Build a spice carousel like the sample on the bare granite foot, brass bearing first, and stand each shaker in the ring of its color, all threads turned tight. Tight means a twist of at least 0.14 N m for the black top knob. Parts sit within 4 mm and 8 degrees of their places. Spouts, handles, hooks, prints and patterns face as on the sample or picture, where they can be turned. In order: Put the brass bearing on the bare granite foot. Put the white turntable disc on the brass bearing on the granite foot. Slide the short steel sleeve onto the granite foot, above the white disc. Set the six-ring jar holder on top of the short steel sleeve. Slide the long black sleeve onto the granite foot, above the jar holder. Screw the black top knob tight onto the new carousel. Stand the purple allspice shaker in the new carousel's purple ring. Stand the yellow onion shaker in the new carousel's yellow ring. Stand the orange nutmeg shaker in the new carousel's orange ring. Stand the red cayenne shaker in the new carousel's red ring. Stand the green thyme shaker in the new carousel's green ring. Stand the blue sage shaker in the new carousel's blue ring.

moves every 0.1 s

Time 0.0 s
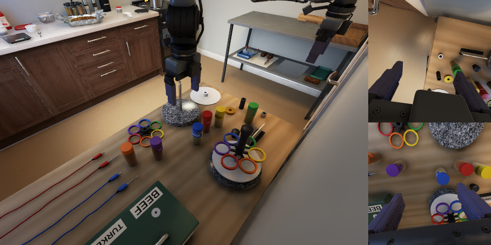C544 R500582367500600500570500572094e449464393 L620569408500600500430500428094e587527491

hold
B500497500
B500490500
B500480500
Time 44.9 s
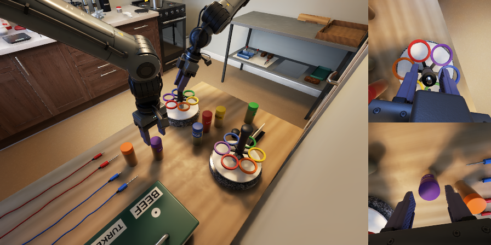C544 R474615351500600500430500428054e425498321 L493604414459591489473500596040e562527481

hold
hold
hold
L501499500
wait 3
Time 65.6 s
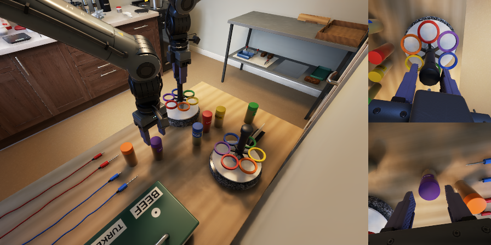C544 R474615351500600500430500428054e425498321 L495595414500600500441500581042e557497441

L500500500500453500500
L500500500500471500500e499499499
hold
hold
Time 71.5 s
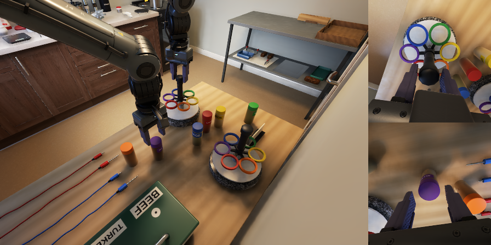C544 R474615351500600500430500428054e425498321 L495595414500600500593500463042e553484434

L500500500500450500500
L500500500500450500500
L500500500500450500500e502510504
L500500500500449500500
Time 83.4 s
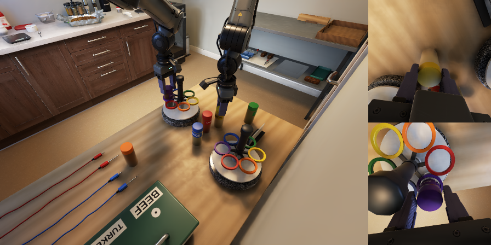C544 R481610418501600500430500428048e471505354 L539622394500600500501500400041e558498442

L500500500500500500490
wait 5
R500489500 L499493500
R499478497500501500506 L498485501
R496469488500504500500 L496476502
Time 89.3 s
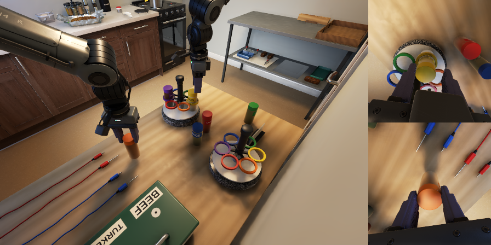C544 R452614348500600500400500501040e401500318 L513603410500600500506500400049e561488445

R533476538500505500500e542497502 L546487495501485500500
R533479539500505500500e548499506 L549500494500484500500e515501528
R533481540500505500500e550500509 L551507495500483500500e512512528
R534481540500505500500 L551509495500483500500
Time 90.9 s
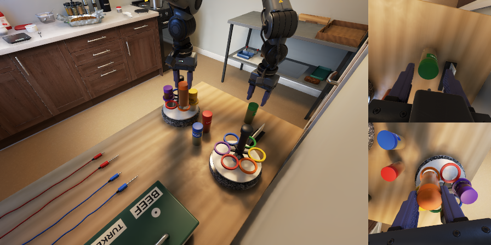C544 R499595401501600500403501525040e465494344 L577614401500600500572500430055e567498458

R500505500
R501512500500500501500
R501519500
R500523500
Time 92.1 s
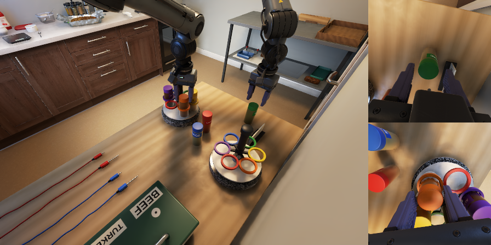C544 R499610401500600500403500525048e465504347 L577614401500600500572500430055e567498458

hold
hold
hold
hold
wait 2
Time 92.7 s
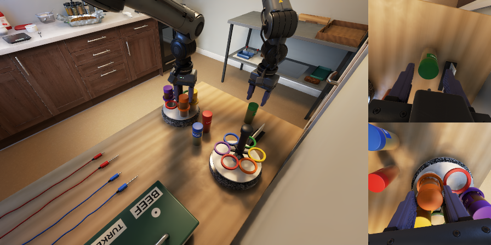C544 R499610401500600500403500525048e465504347 L577614401500600500572500430055e567498458

R500490498
R501480494500501500506e498484493
R503474484500504500500e493480487
R507474474500506500500e488478482
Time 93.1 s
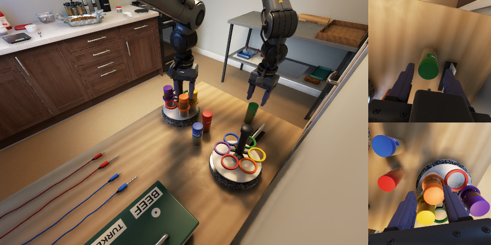C544 R500602396500600500404500529048e464499344 L577614401500600500572500430055e567498458

R515483467500508500500
R523496467500509500500
R531509478500509500500
R536519490500509500500
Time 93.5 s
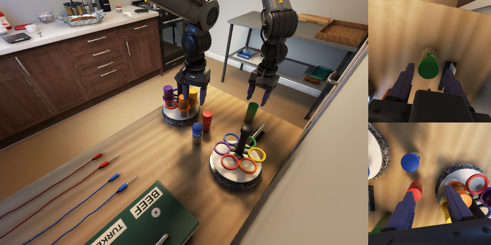C544 R509600384500600500408500540054e461496341 L577614401500600500572500430055e567498458

R536526500500508500500
R530529505500506500500
R520526506500504499500
R510519503500502499500
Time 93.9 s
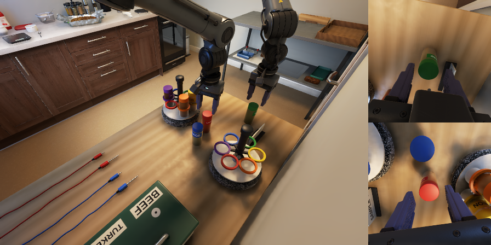C544 R522613385500600500413500549054e468505351 L577614401500600501572500430055e567498458

R503510500
hold
R500500500
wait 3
R500510500
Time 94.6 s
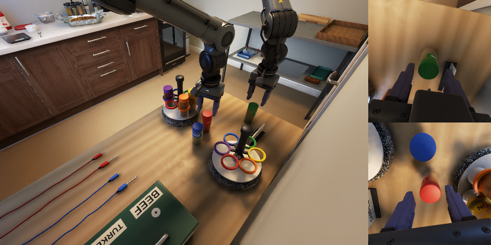C544 R523614385500600500413500549054e469507352 L577614401500600500572500430055e567498458

R500519500e503508508
R499518501e503509508
R500511500
R500506499
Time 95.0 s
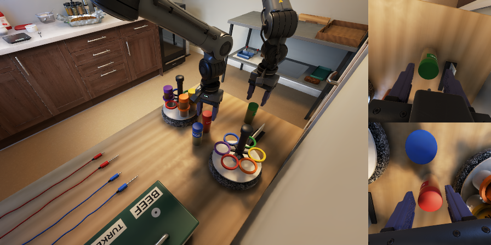C544 R523621385500600500413500549054e469510355 L577614401500600500572500430055e567498458

hold
hold
R500500500500500500460
R500500500500500500460
R500500500500500500460
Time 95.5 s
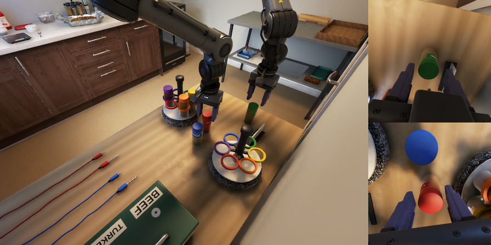C544 R523622385500600500413500549048e469510355 L577614401500600500572500430055e567498458

R500500500500500500460
R500500500500500500490
R500500500500500500490
R500500500500500500490
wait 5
R497488500500501500500
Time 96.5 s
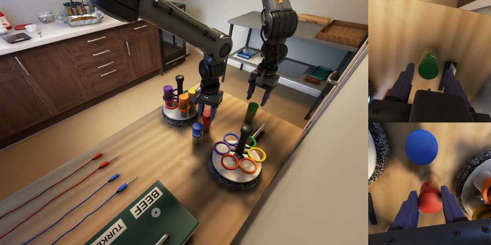C544 R522621385500600500413500549040e469510355 L577614401500600500572500430055e567498458

R492477499
R479470495500503500500 L500500499
R464469493500505501500
R456470493500505501500e474480466
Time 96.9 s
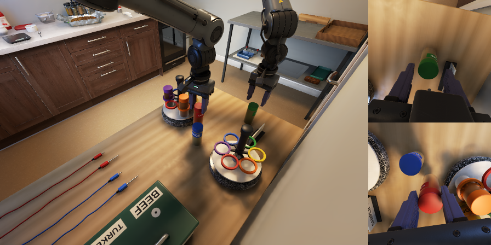C544 R511608383500600500416500554040e463504345 L577614401500600500572500430055e567498458

R453474495500506500500e473481469
R452475498500506500500
R451476502501506501500
R453478509501506501500
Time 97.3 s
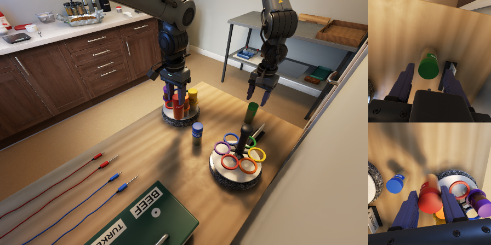C544 R490597383501600500421500561040e450496332 L577614401500600500572500430055e567498458

R457482519500506501500
R475489534500507500500e515493510
R494497544500507500500e535493525
R506502538500505501500e534499527
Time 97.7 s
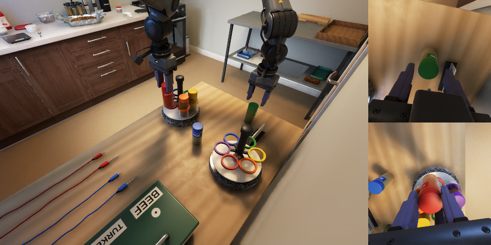C544 R482594399500600500427500568040e455494335 L577614401500600500572500430055e566498458

R509504524500503501500
R506502511
hold
hold
hold
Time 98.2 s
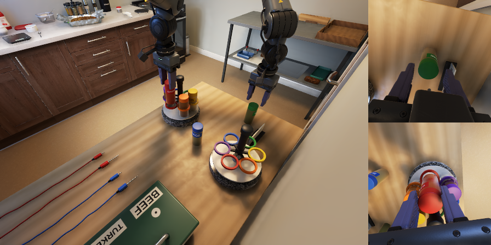C544 R484595403500600500428500570040e461495341 L577614401500600500572500430055e566498458

R501505500
R502512499
R501518499
R500523499 L500502500
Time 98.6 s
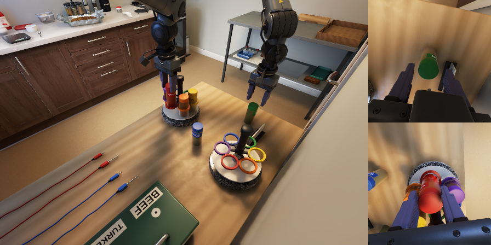C544 R484599403500600500428500570040e461499341 L577614401500600500572500430055e566498458

R500526500 L500510501
R500524501 L500517501
R500517500 L499517501
R500509499 L499512499499500500500
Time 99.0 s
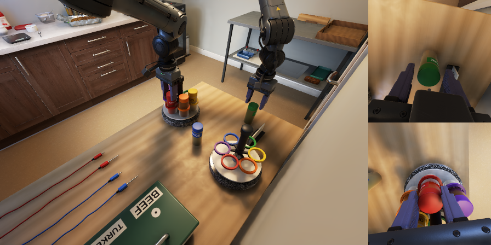C544 R484609403500600500428500570040e460505343 L577620402500600501572500430055e565502457

R500504499 L500506499
R500501500
hold
R500501500500500500510 L501499500500500500460
R500501500500500500508 L501499500500500500460
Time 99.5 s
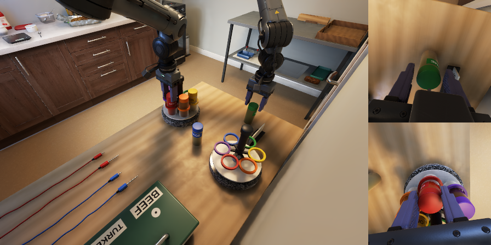C544 R484610403500600500428500570040e460506342 L577622401500600500572500430055e565503457

L500500500500500500460
hold
L500500500500500500460
L500500500500500500490
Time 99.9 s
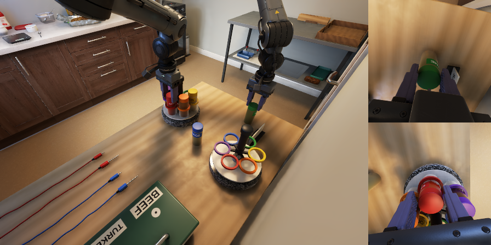C544 R484610403500600500428500570048e460506343 L577622401500600500572500430041e565503457

L500500500500500500490
L500500500500500500490
hold
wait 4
R500490500 L498490502
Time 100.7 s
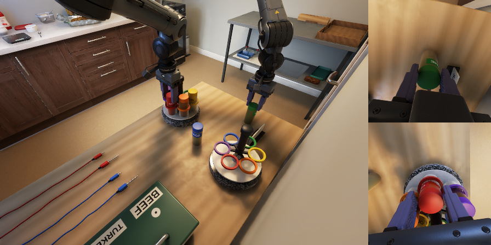C544 R484610403500600500428500570048e460506343 L577621402500600500572500430041e565503457

R502478498500499500506e502483497 L494479505500499500500
R508469492500496500500e501473494 L483473511500498500500
R515465484500493500500 L471474519500497500500
R523474475500489500500 L463478523500496500500
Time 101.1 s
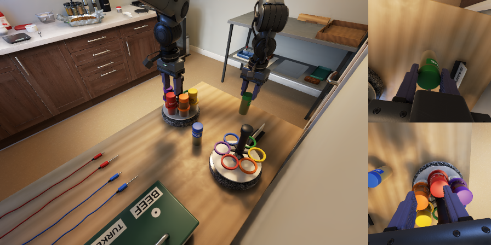C544 R489596398500600500423500564054e460496340 L567610408501600499574499433041e569496465

R529488469500485500500 L460482523501495501500
R532501466500483500500 L459483522501495501500
R533509465500483500500 L459483521500496501500
R531516467500484500500e502500502 L458484520500496500500
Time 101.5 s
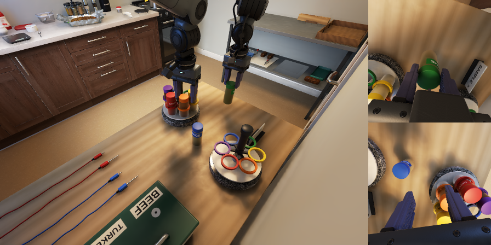C544 R503598382500600500410500543054e457491337 L550603418500600500579499438041e572492474

R529522469500485500500e506503506 L457484519500495500500
R525529472500487500500e509511509 L456484517500495501500
R521533478500490499500e508517510 L456485515501496501500e500496492
R512529487500494499500 L454486512501496500500e498496483
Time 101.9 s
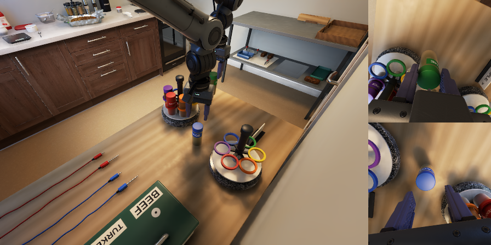C544 R513610371500600501404500526054e461496341 L530596425500600500583500444041e572490475

R505521495 L453488508500495500500e495500476
R501512499499499500500 L451494504500495501500
L453499499500496500500
L464502495500497500500
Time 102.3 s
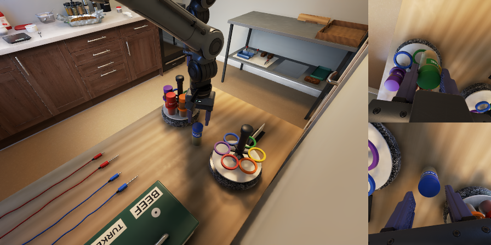C544 R513615370500600500403500525054e462499343 L510594427501600500586499449041e568493461

L477504495500497501500
L490502497
hold
hold
hold
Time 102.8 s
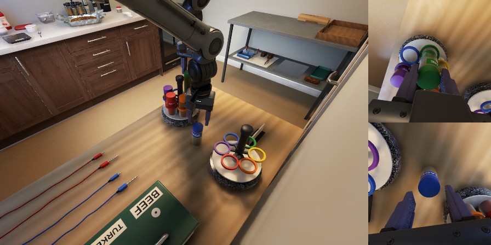C544 R513615370500600500403500525054e462499342 L506594426500600500587500451041e566495455

L501505501
L502512501
L501518501
R500502500 L500523500
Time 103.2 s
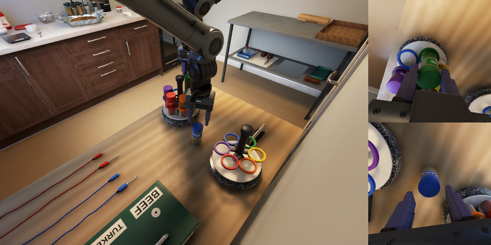C544 R513615370500600500403500525054e462499342 L506601426500600500587500451041e566498456

R500510500 L500525500
R500517501 L500524500
R500516501 L500517500
R499512500 L500509500
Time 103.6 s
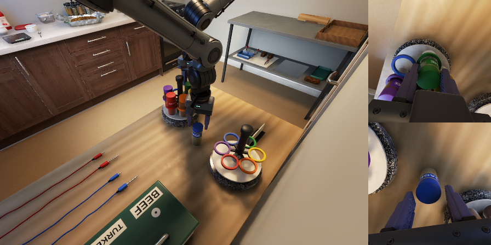C544 R513621371500600500403500525054e463503344 L506610426500600500587500451041e564505456

R500506499 L500503500
hold
hold
R500500500500500500460 L500501500501500500510
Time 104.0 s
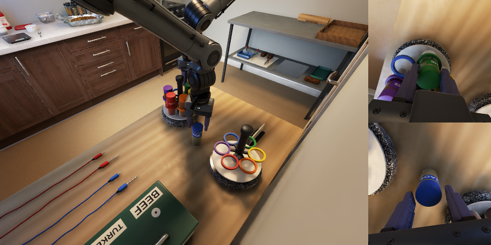C544 R513622371500600500403500525054e463505344 L506610426500600500587500451041e564506456

R500500500500500500460 L500501500501500500508
R500500500500500500460 L500501500500500500500
hold
hold
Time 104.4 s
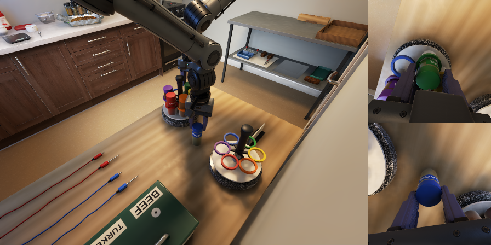C544 R513622371500600500403500525041e463505344 L506610426500600500587500451051e564506456

R500499500500500500460
hold
hold
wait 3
R500489501 L501489500
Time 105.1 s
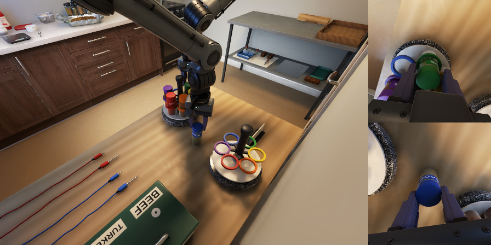C544 R513621371500600500403500525040e463505344 L506610426500600500587500451049e564506456

R499476503 L503477501500500500540
R497463509500498500500e497473492 L513468501500500500540e508472508
R494455516500496500500e497467492 L523464502500500500540
R494451521500495500500e499468495 L536470503500500500540
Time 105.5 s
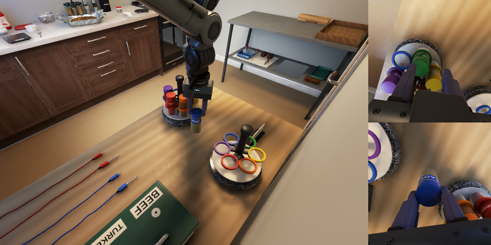C544 R511604376501600500402501521040e461494341 L513595426500600500587500451054e568495460

R492453523501495500500e499469496 L544479504501500500540
R491454524501495500500 L547483505501500500533
R490453524500495501500 L547485504500500500500
R491454526500495501500 L547493504
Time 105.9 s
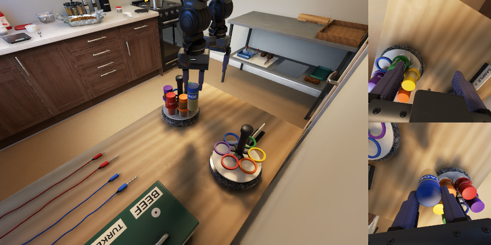C544 R508583386501600500401501513040e461481340 L534588428500600500587500451089e573486478

R490457529500494501500 L543502504
R488460532500493500500 L527511503
R487464536500492500500e508474515 L511516502
R485473540500491501500e513470524 L502512500
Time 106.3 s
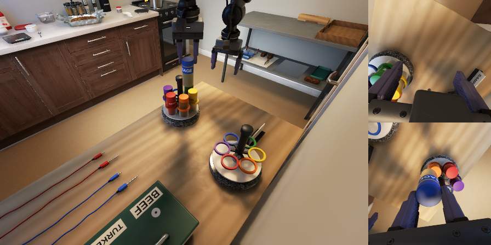C544 R502567401501600500400501502040e463470344 L544593429500600500587501451094e574487485

R483481545500490501500e516475528
R482490548500490500500e518488529
R481499549501490500500e520499531
R482510547501490500500
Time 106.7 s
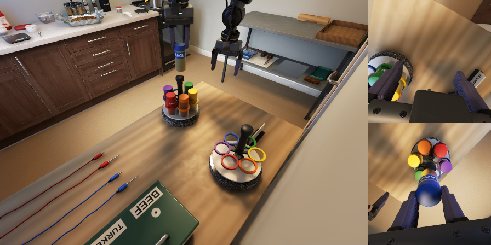C544 R495564422500600500401500487040e471463357 L544593429500600500587500451094e574487485

R484520541500491500500
R487533531500493500500e520529527
R490543519500495500500e515536518
R496548502500496500500e507538504
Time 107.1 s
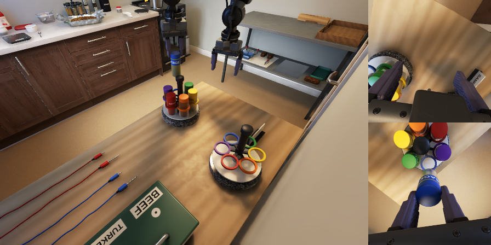C544 R490580434500600500403500477040e480475369 L544594429500600500587500451094e574487485

R501547489500496500500e501536493
R503537487e497534489 Le500497499
R502524492500498499500e496527491
R500512497e497518495
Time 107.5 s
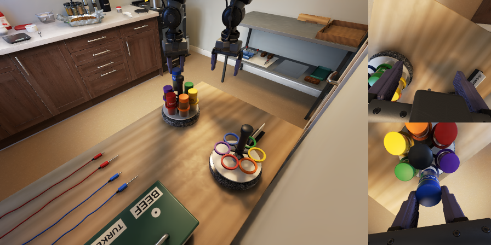C544 R490594430500600500404500473040e480490366 L544594429500600500587500451094e574487485

R500502498500500500500e499504499
R501500499
hold
R500500500
R500505501
